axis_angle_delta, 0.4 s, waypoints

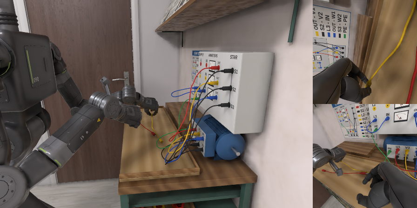R 380 -3 138, -19 72 -67, 97 25 0, 15, tips 15 26 124, 15 67 126, 6 44 74, -10 40 66, -21 39 60. L 507 308 51, 11 67 -74, -99 9 -6, 2, tips 13 -34 125, 16 -57 126, 6 -44 67, -10 -42 59, -22 -40 54. Base. Camera 415 -754 418, 11 96 -28, 99 -11 -1

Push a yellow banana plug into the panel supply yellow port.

right position: 0.0 0.0 0.0; rotation: -0.57 -0.80 0.19 0.2; gripper: 1.5; thumb: 0.0 0.0 0.0; index: 0.0 0.0 0.0; middle: 0.0 0.0 0.0; ring: 0.0 0.0 0.0; little: 0.0 0.0 0.0
left position: -0.1 -0.2 3.6; rotation: 0.72 -0.32 -0.62 13.0; gripper: 0.0; thumb: 0.1 -0.8 -0.2; index: 0.1 0.7 -0.2; middle: 0.0 0.0 -0.1; ring: 0.0 0.0 -0.1; little: 0.0 0.0 0.0
base: -0.1 0.0 0.0
